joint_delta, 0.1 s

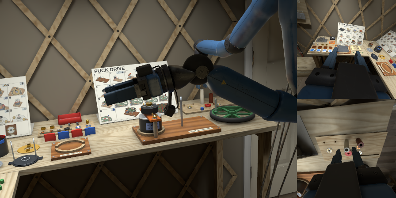R joints 50 42 49 0 -91 0, 455 -666 115, 0 1 -100, -76 -64 0, 36. L joints 25 -17 137 0 -42 0, 482 402 344, 89 41 -20, 42 -91 0, 56. Torso joints 796. Base. Camera 135 1076 531, 33 -91 -26, -94 -33 -7

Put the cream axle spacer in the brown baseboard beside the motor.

R500501495500504500500 B500500500
